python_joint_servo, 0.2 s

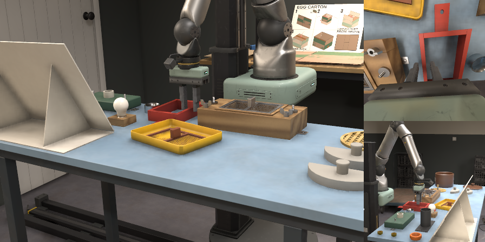R joints 104 24 -4 128 4 28 -21, -78 -371 35, 0 0 -100, -100 0 0, 30. Torso joints 480. Base. Camera 646 -1536 385, -52 81 -28, 84 53 -4
arm.servo_j([1.811, 0.424, -0.077, 2.240, 0.067, 0.483, -0.372])
arm.gripper.move(0.030)
torso.move(0.480)
base.move(0.000, 0.000, 0.000)

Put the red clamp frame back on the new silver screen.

arm.servo_j([1.814, 0.451, -0.074, 2.244, 0.073, 0.449, -0.379])
